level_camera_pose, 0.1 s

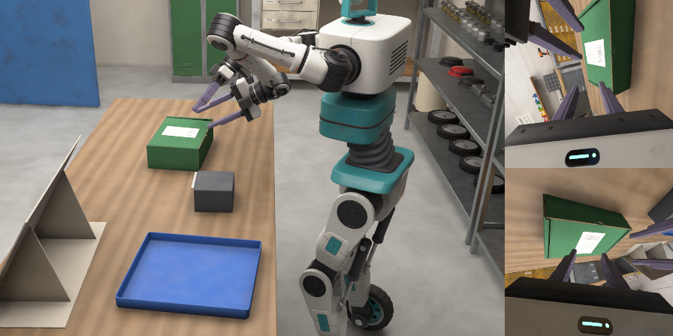R -177 714 1860, -60 69 -40, 17 -37 -91, 60. L -136 701 1748, -89 45 2, 45 89 -5, 50. Base. Camera 868, 1 45 89, 100 -2 0
R456679715440569460517463409060 L466675687411545502545589495050 B500500500

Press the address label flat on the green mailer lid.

R458674726440570460517463409060
